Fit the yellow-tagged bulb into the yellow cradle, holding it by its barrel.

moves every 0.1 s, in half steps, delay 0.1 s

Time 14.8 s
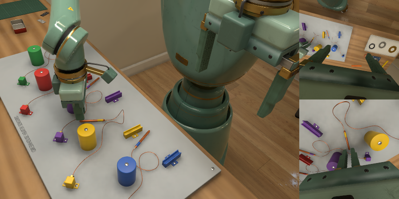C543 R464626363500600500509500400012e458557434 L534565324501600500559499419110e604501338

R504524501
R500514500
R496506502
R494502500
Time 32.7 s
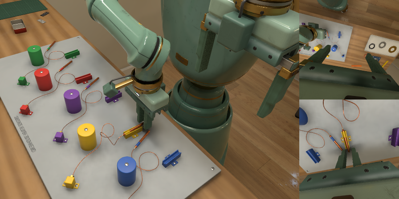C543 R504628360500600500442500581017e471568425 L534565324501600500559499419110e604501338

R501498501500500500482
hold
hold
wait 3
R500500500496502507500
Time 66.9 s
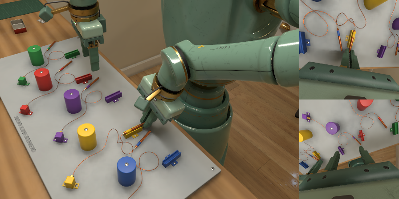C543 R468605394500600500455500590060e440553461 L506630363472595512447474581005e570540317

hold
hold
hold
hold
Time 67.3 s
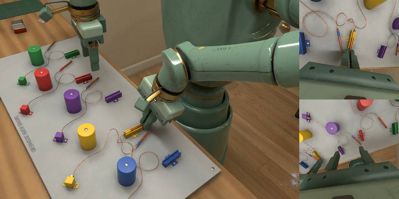C543 R467605394500600500455500590060e440553461 L506630363472595512447474581005e570540317

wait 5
L500500500500500500510
L500500500500500500505
hold
hold
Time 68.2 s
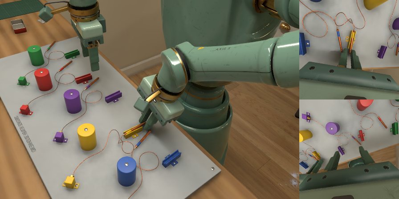C543 R467605394500600500455500590060e440553461 L505630363472595512447474581009e570540317

hold
hold
hold
L500498500500500500504
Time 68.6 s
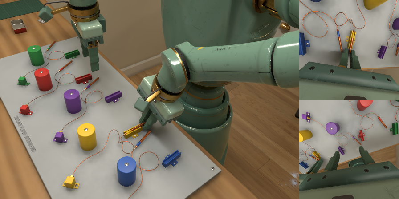C543 R467605394500600500455500590060e440553461 L505630363472595512447474581009e570540317

L500496500
hold
hold
hold
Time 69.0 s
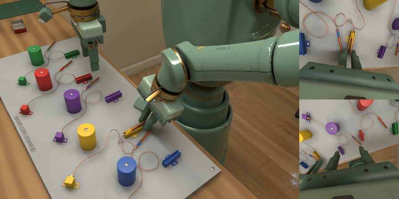C543 R467605394500600500455500590060e440553461 L505629363472595512447474581013e570540317

L501500501500500500487
hold
hold
hold
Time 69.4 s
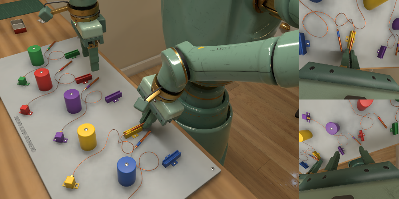C543 R467605394500600500455500590060e440553461 L505630363472595512447474581005e570540317

hold
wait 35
L500494500497500506500e501492501
L500490500495502509500e504486501
L503492497495512509500e504482504
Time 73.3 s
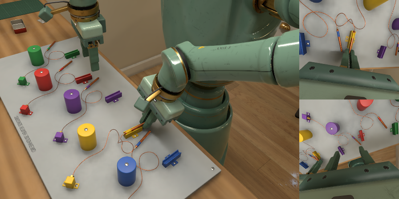C543 R467605394500600500455500590060e440553461 L505629363470595511448474581005e570538317

L504496493493524507500e509490503
L504500493493528504500
L501500493495526506500
L497500494497520509500
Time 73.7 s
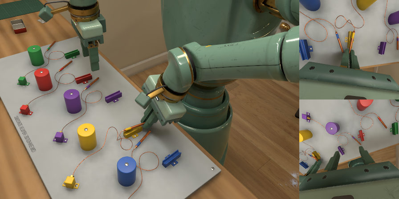C543 R467605394500600500455500590060e440553461 L506628361467594512463476590005e572537317

L494500497500514508500
hold
hold
L500498506503486497500
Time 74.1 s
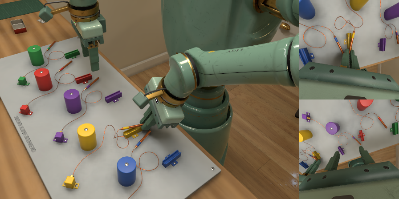C543 R467605394500600500455500590060e440553461 L505629361464592515472474592005e574538316

L502498510504472493500
L503498511504466490500e482502502
L502500510504468493500e480502504
L502504507503478494500e486500501
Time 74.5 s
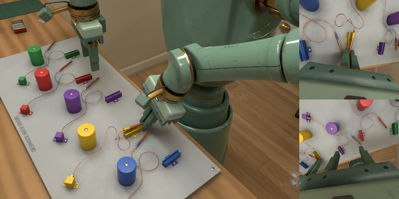C543 R467605394500600500455500590060e440553461 L505628363467594510453474584005e570538317

L500506503
L500506500
L500504500
L500502500
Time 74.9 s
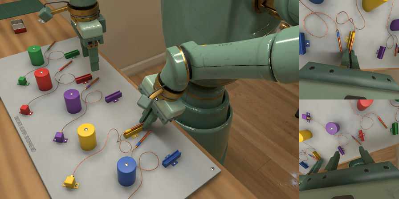C543 R467605394500600500455500590060e440553461 L505630363468594509447475581005e569538317

hold
hold
hold
hold
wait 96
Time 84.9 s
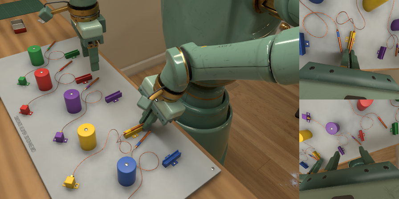C543 R467605394500600500455500590060e440553461 L505630363468594509447474581005e569539317

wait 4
L501500501500500500510
L501500501500500500508
hold
hold
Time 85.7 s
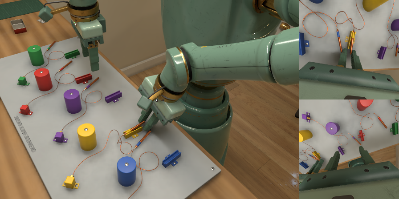C543 R467605394500600500455500590060e440553461 L505630363468594509447474581013e569539317

hold
hold
hold
hold
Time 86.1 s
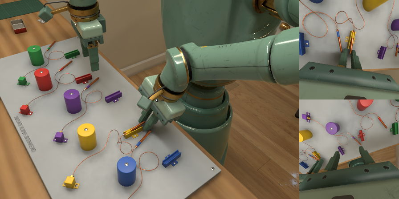C543 R467605394500600500455500590060e440553461 L505630363468594509447474581013e569539317

hold
L497494506501486490500
L495488509501476482500
L493488510499476480500
L493492510498480482513
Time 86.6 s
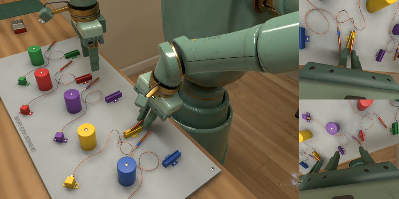C543 R467605394500600500455500590060e440553461 L504629364477597505434481573013e561534320

L495494506497486486500e468488514
L497496506498490490500e479506508
L500498503500494494500
hold
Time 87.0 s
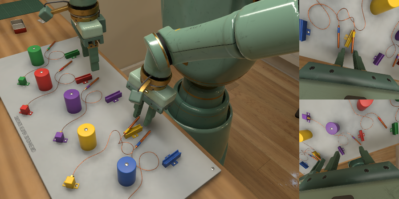C543 R468605394500600500455500590060e440554461 L504628365485599502427488567026e556533323

hold
hold
L501500501
hold
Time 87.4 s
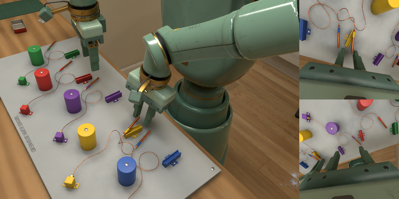C543 R467605394500600500455500590060e440553461 L504628365485599502427488567026e556533323

L501500501500500500474
hold
hold
hold
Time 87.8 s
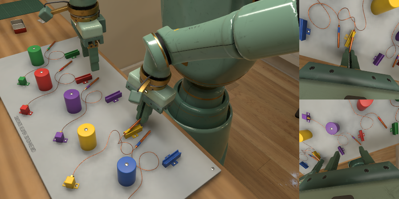C543 R467605394500600500455500590060e440553461 L504628365485599502427488567005e556533323

L500498500500502500500
L505494494499516501500
L508490488499528501500
L508492483497536503500
L502496480497536503500e528510488
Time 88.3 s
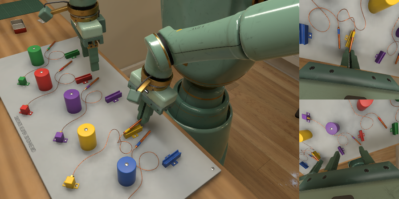C543 R467605394500600500455500590060e440553461 L505627363484599503438487577005e560533321

L499500480496536504500e524514489
L501502482496536504500e524514489
L501502479496536504500e528514488
L499500480496536507500
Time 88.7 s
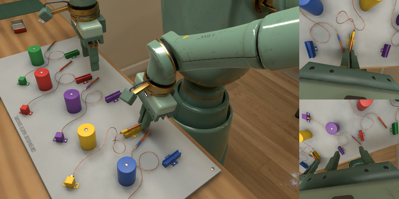C543 R467605394500600500455500590060e440553461 L505627359482598506462488592005e566536319

L501502484496532507500
L501502487497526506500
L500500492500516503500
hold
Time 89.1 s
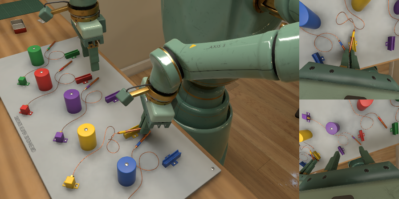C543 R467605394500600500455500590060e440553461 L504628356479597508483488598005e570538317

hold
hold
hold
hold
L509500505500498500500
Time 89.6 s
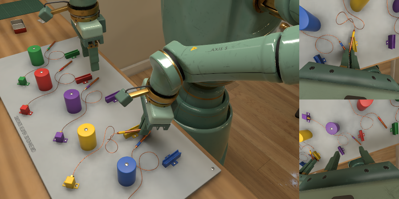C543 R467605394500600500455500590060e440553461 L504627355479597509484488598005e570538317

L516502509500496500500
L517502511500494500500
L515502511500492500500
L509502514499482501500
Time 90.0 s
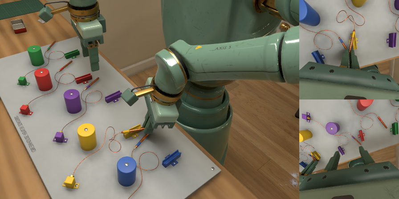C543 R467605394500600500455500590060e440553461 L507628357479597508480488597005e571538317

L502500515499472501500e487502502
L496500519500468503500
L494500519500468503500
L492500517500468503500
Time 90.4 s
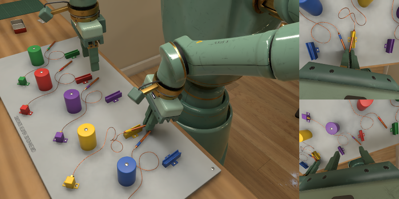C543 R467605394500600500455500590060e440553461 L507628361476597503459488590005e567538318

L492500514500470503500
L495504509499482501500
L497506503
L500506500500498500500
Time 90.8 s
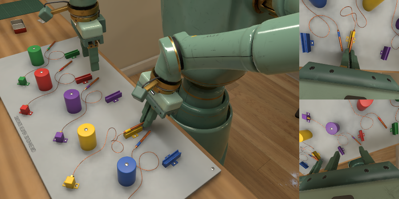C543 R467605394500600500455500590060e440553461 L506629363476597498446488584005e562537319

L500506500
hold
hold
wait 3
L501502501
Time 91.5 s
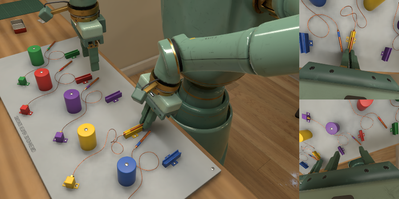C543 R467605394500600500455500590060e440553461 L506630363476597498446488583005e562538319

hold
L500500500500500500510
L500498500500500500508
hold
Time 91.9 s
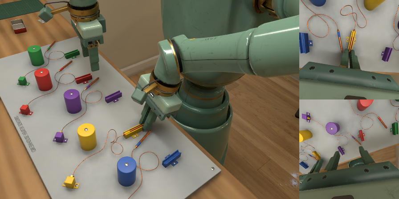C543 R467605394500600500455500590060e440553461 L506631363476597498446488583013e562538319

hold
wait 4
L506492503
L510484504
L514468505e523484496
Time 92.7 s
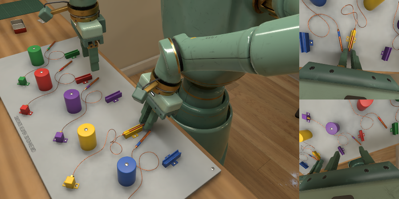C543 R467605394500600500455500590060e440553461 L507629363476597498446488583013e563537319

L516450504
L520430494
L523420484500500500528
L526420472e579464500
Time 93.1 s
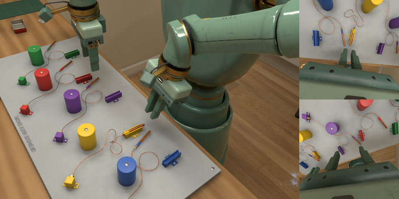C543 R467605394500600500455500590060e440553461 L511615361475597498446488583031e573528319

L526428469e579476500
L516456480
L505484494
hold
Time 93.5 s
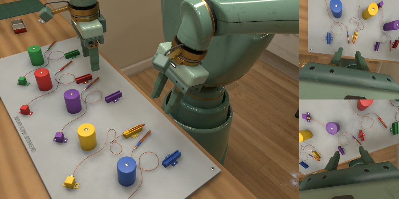C543 R468605394500600500455500590060e440553461 L514606357475597498446488583041e583525319

hold
hold
hold
hold
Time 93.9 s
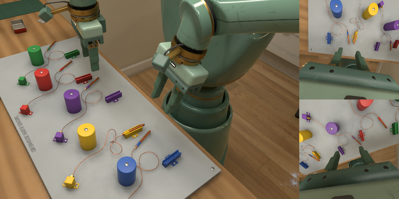C543 R467605394500600500455500590060e440553461 L514606357475597498446488583041e583525320

hold
hold
hold
hold
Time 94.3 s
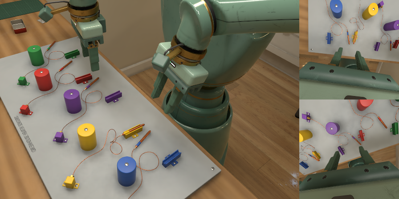C543 R467605394500600500455500590060e440553461 L514606357475597498446488583041e583525320

done
